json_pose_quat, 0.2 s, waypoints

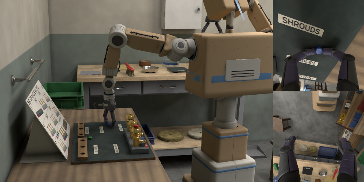R 393 -114 452, 0 0 -100, 0 100 0, 126, tips 0 -74 146, 0 74 147. L 192 587 13, 0 0 -100, 98 22 0, 14, tips 0 17 129, 0 -14 130. Base. Camera -1484 967 609, 93 -29 -23, -30 -95 1
{"right": {"position": [0.393, -0.114, 0.452], "rotation": [0.001, 0.000, -1.000, 0.002], "gripper": 0.126, "thumb": [0.000, -0.074, 0.146], "index": [0.000, 0.074, 0.147]}, "left": {"position": [0.192, 0.587, 0.013], "rotation": [0.000, -0.625, -0.780, -0.001], "gripper": 0.014, "thumb": [0.000, 0.017, 0.129], "index": [0.000, -0.014, 0.130]}, "base": [0.000, 0.000, 0.000]}

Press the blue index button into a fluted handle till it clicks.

{"right": {"position": [0.392, -0.113, 0.452], "rotation": [0.001, 0.000, -1.000, 0.001]}, "left": {"position": [0.191, 0.586, 0.013], "rotation": [-0.001, -0.625, -0.781, -0.001], "gripper": 0.000, "thumb": [0.000, 0.002, 0.120], "index": [0.000, 0.009, 0.114]}}
